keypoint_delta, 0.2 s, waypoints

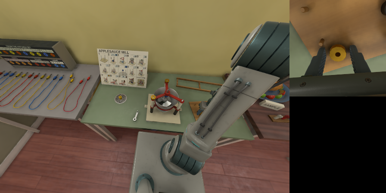R 407 628 300, 0 100 0, 97 0 -23, 43. Base. Camera 651, 0 81 59, 100 0 0

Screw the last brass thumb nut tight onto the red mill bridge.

R500500501528500492472499505 B500500500
